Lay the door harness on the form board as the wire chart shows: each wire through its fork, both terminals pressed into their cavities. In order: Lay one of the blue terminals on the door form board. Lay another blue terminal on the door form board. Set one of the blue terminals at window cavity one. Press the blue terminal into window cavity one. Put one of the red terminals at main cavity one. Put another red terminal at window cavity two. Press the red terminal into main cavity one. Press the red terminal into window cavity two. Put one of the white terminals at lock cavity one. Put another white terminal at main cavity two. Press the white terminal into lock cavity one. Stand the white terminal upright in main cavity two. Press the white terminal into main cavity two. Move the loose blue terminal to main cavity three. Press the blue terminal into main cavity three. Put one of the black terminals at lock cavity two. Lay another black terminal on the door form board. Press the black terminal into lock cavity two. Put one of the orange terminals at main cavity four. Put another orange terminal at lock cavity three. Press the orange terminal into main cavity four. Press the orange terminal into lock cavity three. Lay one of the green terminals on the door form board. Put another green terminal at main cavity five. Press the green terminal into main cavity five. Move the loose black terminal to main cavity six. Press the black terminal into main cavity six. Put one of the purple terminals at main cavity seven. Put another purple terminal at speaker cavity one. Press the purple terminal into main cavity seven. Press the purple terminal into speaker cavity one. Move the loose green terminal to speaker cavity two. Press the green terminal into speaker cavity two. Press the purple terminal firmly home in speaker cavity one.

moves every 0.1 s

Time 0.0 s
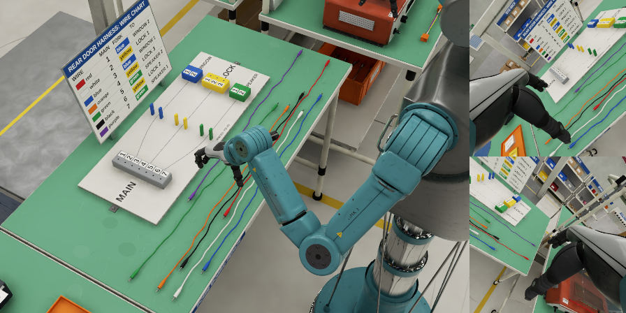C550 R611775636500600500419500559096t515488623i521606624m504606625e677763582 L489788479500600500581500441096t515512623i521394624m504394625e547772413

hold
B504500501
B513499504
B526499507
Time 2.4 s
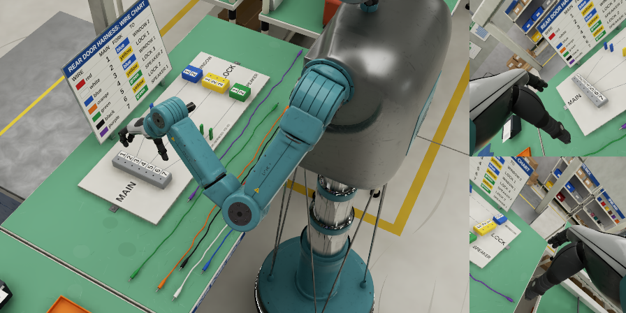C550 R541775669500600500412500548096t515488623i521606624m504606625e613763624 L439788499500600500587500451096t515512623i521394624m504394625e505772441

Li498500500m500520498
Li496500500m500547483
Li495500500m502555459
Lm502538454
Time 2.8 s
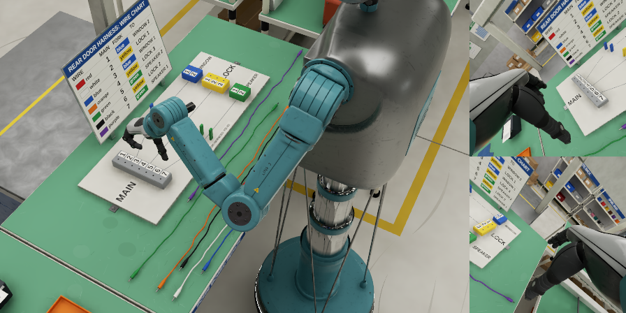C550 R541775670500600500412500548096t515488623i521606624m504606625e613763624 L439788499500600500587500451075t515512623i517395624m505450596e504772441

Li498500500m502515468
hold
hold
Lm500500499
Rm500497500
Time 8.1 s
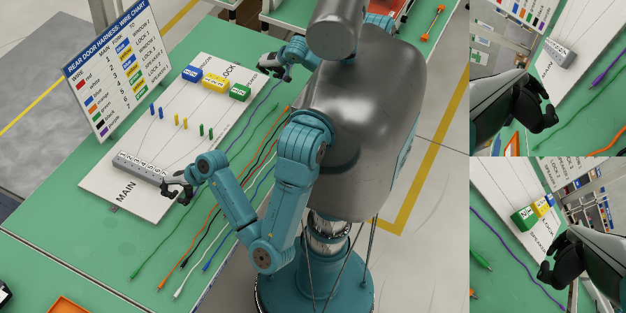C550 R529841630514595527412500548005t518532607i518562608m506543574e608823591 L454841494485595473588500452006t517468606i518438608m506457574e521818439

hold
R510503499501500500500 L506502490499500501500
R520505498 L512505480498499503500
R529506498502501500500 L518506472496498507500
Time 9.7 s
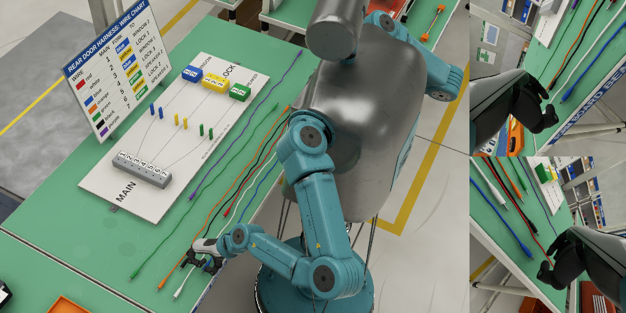C550 R576853628514593533413496549006t518532607i518562608m506543574e655796571 L474853445478593471587505451006t517468606i518438608m506457574e553778400

hold
R500500500
hold
R499502499 L500502501
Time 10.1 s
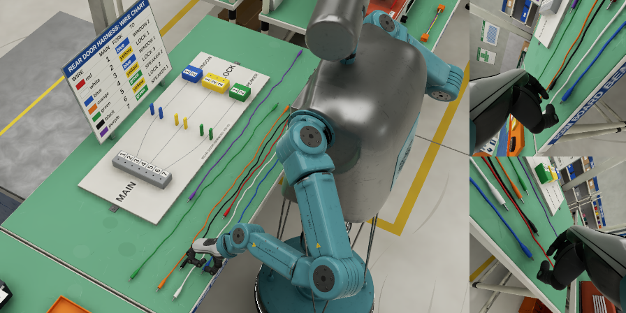C550 R576853628514593533413496549006t518532607i518562608m506543574e655796571 L474853445478593471587505451006t517468606i518438608m506457574e553778400

R496509494 L502508505
R493515490 L503515509
R492516489 L503517510
R494515491 L503515508
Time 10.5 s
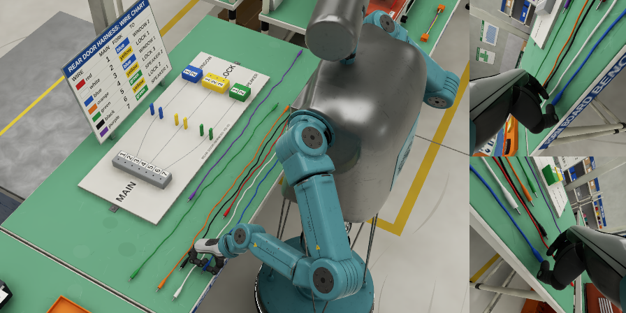C550 R573859624514593533413496549006t518532607i518562608m506543574e652799567 L475859448478593470587504451006t517468606i518438608m506457574e553784403

R497512494 L502511505
R499509497t500503500i500497500 L501508503t500498500i500503500
R499506499t500505500i500495500 L500506501t500495500i500505500
R500504500 L500504500i501505500
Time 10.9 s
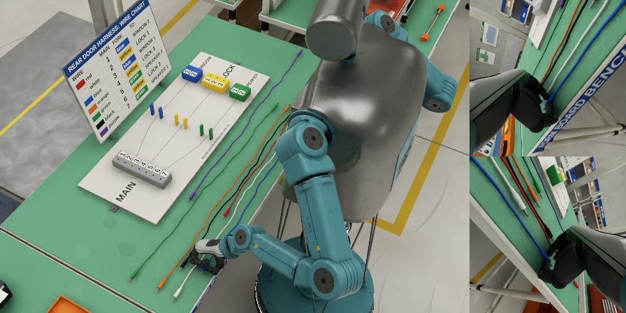C550 R573861623514593534413495549001t517536606i518559608m506543574e651801565 L475861450478593471587505451002t517465606i518440608m506457574e554787405

Ri501495500 L501504500i501505500
R501504499t501496500i501495500 L502504499500500499500i501505500
Rt501500499i501497499m500500499 L502504499t501502500i500501500
Rt501505497i501495497m500500497 Lt501497498i501505498m500500498
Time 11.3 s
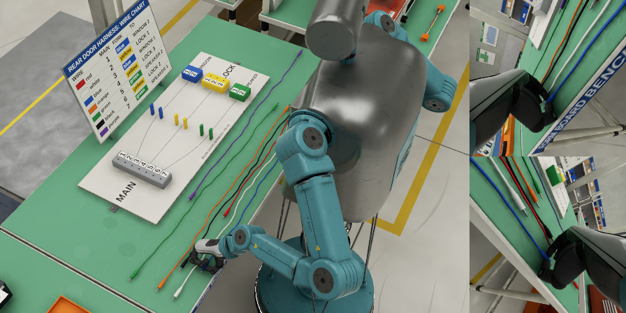C550 R572861623514593534413495549000t517535606i519556607m506543574e650801565 L475861450478593471587505451000t517464606i519442607m506457574e554787405

Rt501510495i501493495 Lt502492496i502509496m500500497
Rt501509496i501493496m500500497 Lt502491495i502510495m500500497
Rt502509496i502491496m500500497 Lm500500497
Rm500500497 Li501510495m500500497
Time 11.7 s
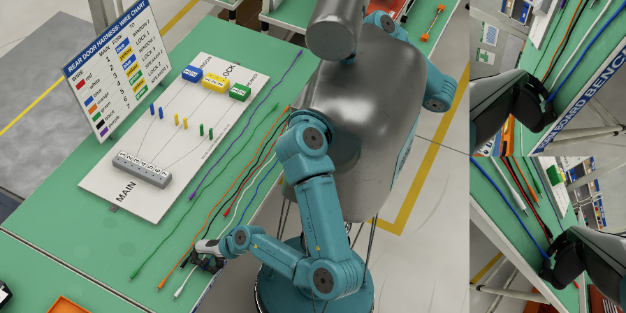C550 R572861623514593534413495549000t517536605i520557607m506543570e650801565 L475861450478593471587505451000t518464605i520443607m506457570e554787405

Rm500500497 Lm500500497
R501502499500500499500 L502502500m500500497
R498496501504500497500t501510495m500500497 L499495502496500502500
R493489504508500495500e491508495 L494486506492500505500m500500497
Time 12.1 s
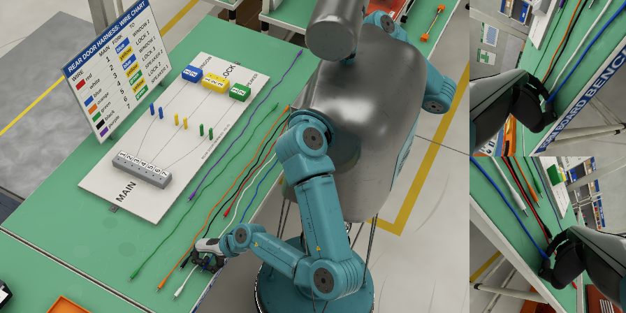C550 R572860624516592537413496549000t518537606i520556608m506543566e650801564 L475860450476592468587505450000t518464606i520443607m506456567e554788405

R485481510511499495500t501508496i500492496m500500497e487513503 L486477511490500507500t501492496i501509496m500500497
R478478515512499495500t501504498i499495497m500500497e483518509 L479474515490500507500t500495498i500506498m500500497
R473477520512499497500t501503499i499495498m500501498e477523514 L473472519492501507500t500496498i499504498m500499498
R469475523510499499500e473524519 L468472522494501507500
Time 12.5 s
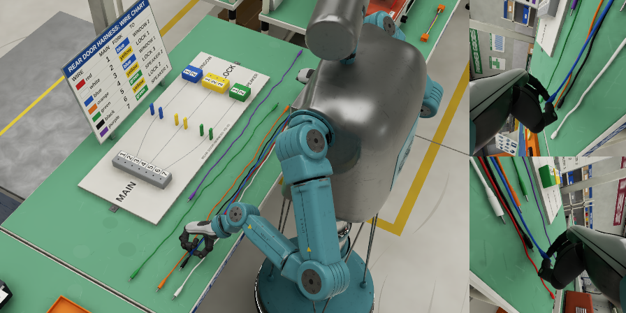C550 R562851631520583552412492546000t518536606i519556608m506544563e643808567 L465848456467584457586508449000t518464606i519444608m506456563e548795408

R467474525507499500500i501496498m500501499e470523525 L466473524497501506500m500499499
R465473526505499502500t500504498e468521530 L465474525499501506500
R464475526504499503500e466518532 L464478526501501505500
R463478527504499504500 L462481526502501505500
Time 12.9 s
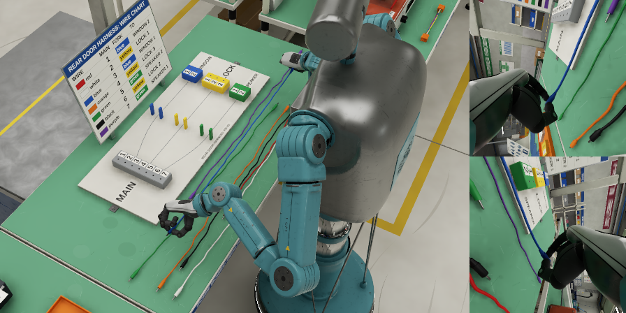C550 R547840642517580558412486545000t518536606i519556608m506545563e629818579 L450838467460580456584514448000t518464606i519444608m506455563e533803414

R461481528504499505500 L460484527503502505500i501505497
R460485529503498505500i500495498 L460487528503502505500t500494497i501506496
R458489529503498505500t500506497i501494497 L459491528503502505500t500493497i501507496e466511526
R458493529503498505500t500507496i501493496 L458495528503502505500t501492496i502508496e467509528
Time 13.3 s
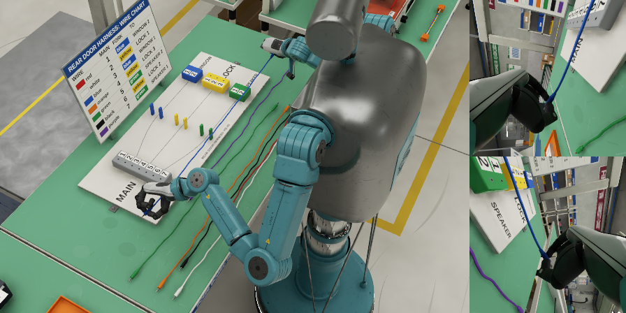C550 R530834654510578562412478542000t518536606i519556608m506545562e613822590 L432833479453579460582521447000t518464606i519444608m506455563e518809425

R457496528502498504500t501508496 L456498528503501504500t501491495i502509495e469508530
R456498527502499504500t501509495i502491495 L455499527503501504500t501490495i502510494
R455500527502499504500t501510495 L455501527502502504500
R455502527502498504500 L455502526502502503500
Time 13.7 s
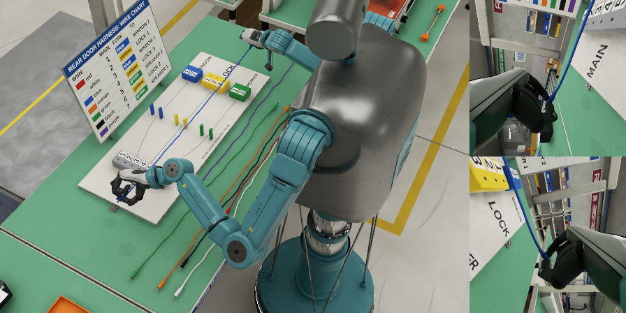C550 R511833665506576564413473540000t518536606i519556608m506545562e596822599 L413833490449577463580527446000t518464606i519444608m506455563e505812438

R455503527502498504500i501491494 L455503526502501503500
R455503527502499504500 L455503527502501503500
R455503527502499503500 L455503527503502504500
R455503527501498503500 L455503526503502504500
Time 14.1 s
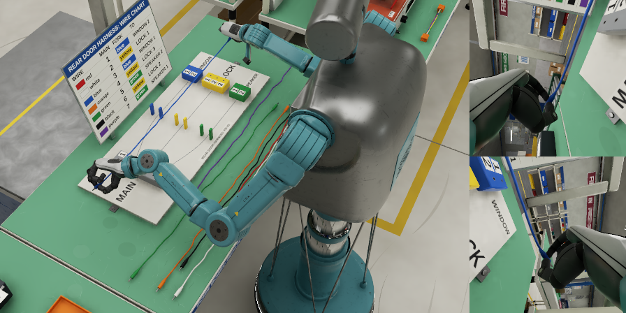C550 R491834677502575566413468538000t518536606i519556608m506545562e578817605 L394833501445576465578532446000t518464606i519444608m506455563e493811454

R455503527501498504500 L455504526502502503500
R458503524502499504500 L458503525502502503500
R473502515 L474502516
hold
